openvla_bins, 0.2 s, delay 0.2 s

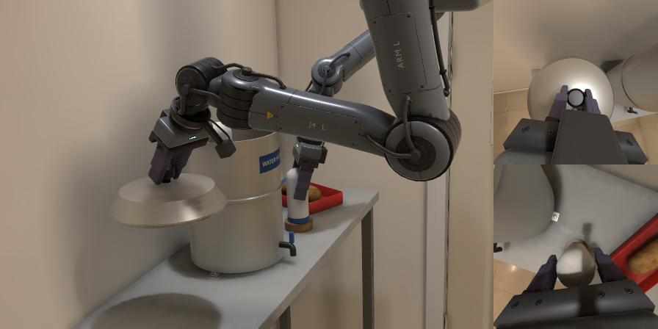R 123 61 1696, -21 94 27, -8 -29 95, 68. L -147 14 1258, -37 71 61, 68 -24 69, 31. Base. Camera 1323, -6 -96 -27

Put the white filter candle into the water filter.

128 125 127 128 131 110 185 128 128 128 128 128 128 1 128 128 128
